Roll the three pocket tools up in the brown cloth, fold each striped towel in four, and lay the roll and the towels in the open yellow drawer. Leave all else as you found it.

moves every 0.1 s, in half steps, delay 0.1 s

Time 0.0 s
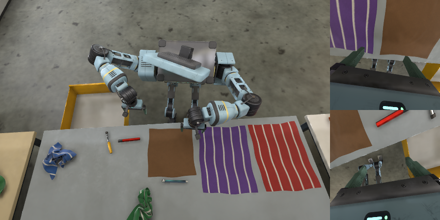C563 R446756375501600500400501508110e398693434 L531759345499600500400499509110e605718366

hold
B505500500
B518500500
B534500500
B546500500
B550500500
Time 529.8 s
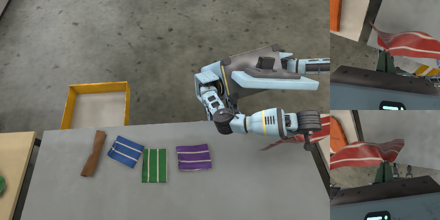C563 R643710326527595514409530471002e565701335 L714710349476597497407476471002e741700413

hold
hold
hold
hold
hold
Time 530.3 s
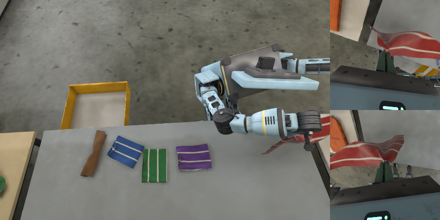C563 R643710326527595514409530471002e565701335 L714710349476597497407476471002e741700413

hold
hold
hold
hold
hold
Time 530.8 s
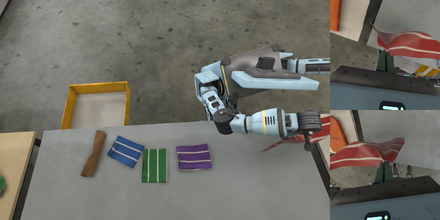C563 R643710326527595514409530471002e565701335 L714710349476597497407476471002e741700413

hold
hold
hold
hold
hold
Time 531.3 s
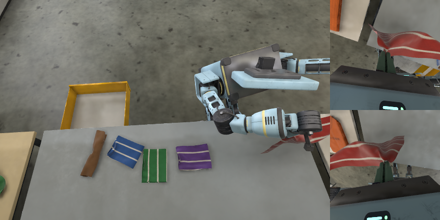C563 R643710326527595514409530471002e565701335 L714710349476597497407476471002e741700413

hold
hold
hold
hold
hold
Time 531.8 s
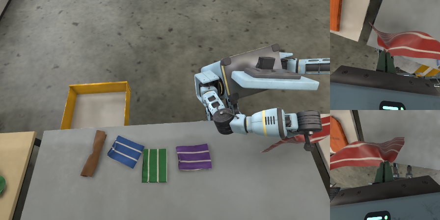C563 R643710326527595514409530471002e565701335 L714710349476597497407476471002e741700413

hold
hold
hold
hold
hold
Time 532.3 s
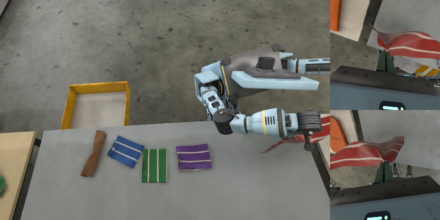C563 R643710326527595514409530471002e565701335 L714710349476597497407476471002e741700413

hold
hold
B496499498
B487496492
B475492484
B462489476
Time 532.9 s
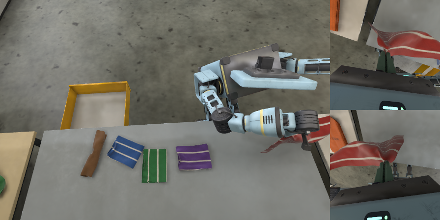C563 R638711329527595514408530473002e559701341 L710711350475597498407476473002e737700414

B452486471
B445485466
B441484464
B439483463
B441484463
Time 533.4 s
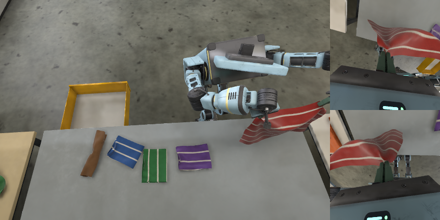C563 R606710354529595510406530485002e530701374 L680710365476597501404476485002e716700425

B446485466
B453487471
B463489477
R502502496 B474493483
B487496491
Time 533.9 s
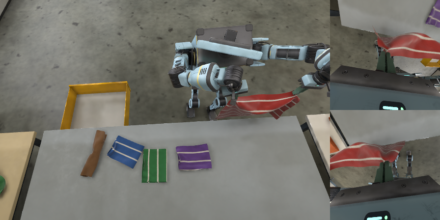C563 R583710376530595507405530494002e510701403 L658710380476597503403476495002e700700435

hold
hold
hold
hold
hold
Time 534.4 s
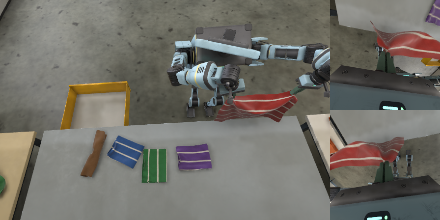C563 R583710376530595507405530495002e510701404 L658710379476597504403476495002e700700435

hold
hold
hold
hold
hold
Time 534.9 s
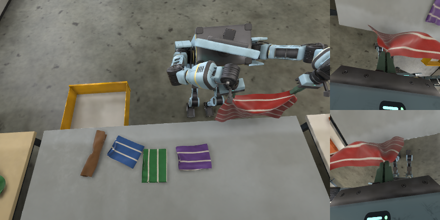C563 R583710376530595507405530495002e509701404 L658710380476597503403476495002e700700435

hold
hold
hold
hold
hold
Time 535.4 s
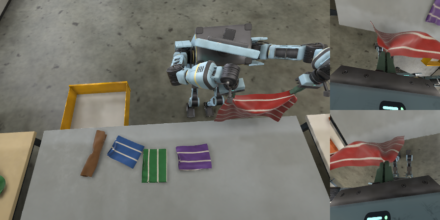C563 R583710376530595507405530495002e509701404 L658710380476597503403476495002e700700435

hold
hold
hold
hold
hold
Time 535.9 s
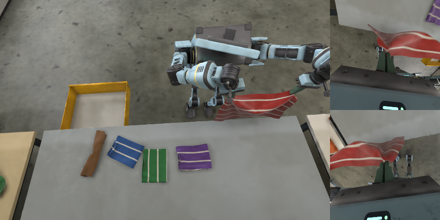C563 R583710376530595507405530495002e509701404 L658710380476597503403476495002e700700435

hold
hold
hold
hold
hold
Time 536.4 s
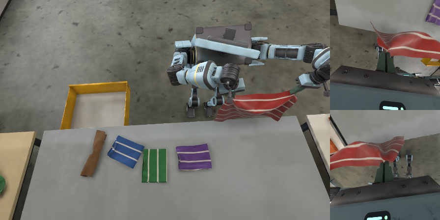C563 R583710376530595507405530495002e509701404 L658710380476597503403476495002e700700435

hold
hold
hold
hold
hold
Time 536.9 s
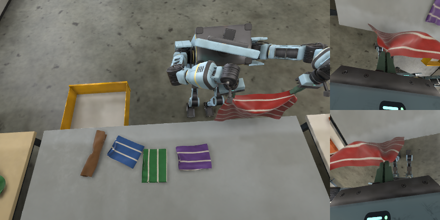C563 R583710376530595507405530495002e509701404 L658710380476597503403476495002e700700435

hold
hold
hold
hold
hold
